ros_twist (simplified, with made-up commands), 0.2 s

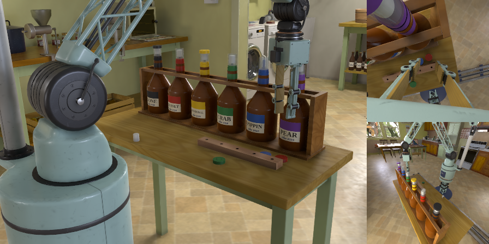R 777 -131 191, 0 0 -100, -42 -91 0, 54. Camera -404 -779 586, 68 66 -32, 69 -73 -3

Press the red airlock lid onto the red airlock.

twist: {linear: {x: -0.021, y: -0.005, z: -0.229}, angular: {x: -0.01, y: 0.01, z: -0.22}}
gripper: {position: 0.054}
